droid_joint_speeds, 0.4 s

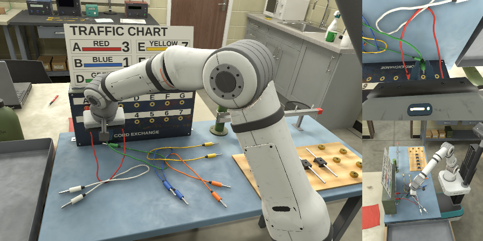R joints -36 27 92 -22 44 51, 606 323 971, 42 -2 -91, 3 100 -1, 13. Torso joints 407. Base. Camera -108 362 1464, 79 -33 -52, -34 -94 8

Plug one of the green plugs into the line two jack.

[0.08, 0.21, -0.27, 0.02, 0.05, -0.01, 1.00, 0.000, 0.000, 0.000, 0.000]
